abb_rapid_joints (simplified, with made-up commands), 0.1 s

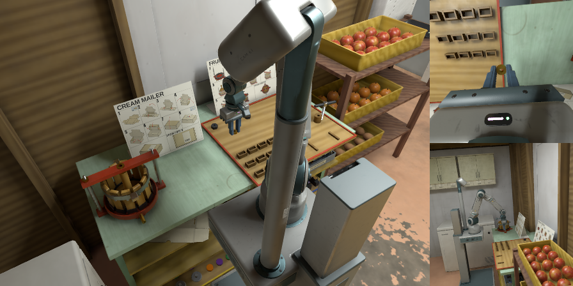R joints 42 23 38 126 -24 38 11, 448 -63 191, 0 0 -100, -4 100 0, 21. Torso joints 562. Base. Camera -379 450 1005, 66 -33 -67, -49 -87 -5
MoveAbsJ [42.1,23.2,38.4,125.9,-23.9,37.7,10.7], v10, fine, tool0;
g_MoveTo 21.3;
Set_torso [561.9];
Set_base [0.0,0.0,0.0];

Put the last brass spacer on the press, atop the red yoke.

MoveAbsJ [34.2,22.0,40.1,124.4,-22.0,40.3,18.2], v400, fine, tool0;
g_MoveTo 0.3;
